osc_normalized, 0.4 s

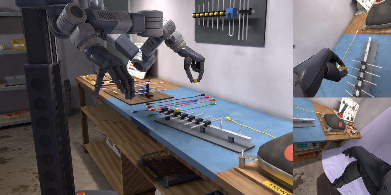R 291 -461 263, 0 0 -100, 94 -34 0, 96, tips 15 -12 123, 21 106 124, 4 106 125, -13 107 122, -28 104 102. L 552 -81 225, 4 0 -100, -100 5 -4, 2, tips 16 -35 124, 16 -59 126, 7 -45 63, -10 -43 56, -22 -42 51. Base. Camera 464 -1270 452, -9 97 -24, 100 9 -4

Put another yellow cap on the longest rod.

[0.000, -0.002, -0.001, 0.000, 0.000, 0.000, -1.00, 0.000, 0.000, 0.000, 0.000, 0.000, 0.000, 0.000, 0.000, 0.000, 0.000, 0.000, 0.000, 0.000, 0.000, 0.000, 0.220, -0.316, -0.228, -0.001, -0.001, -0.011, 1.00, 0.000, 0.000, 0.000, 0.000, 0.000, 0.000, 0.000, 0.000, 0.000, 0.000, 0.000, 0.000, 0.000, 0.000, 0.000, 0.000, 0.000, 0.000]
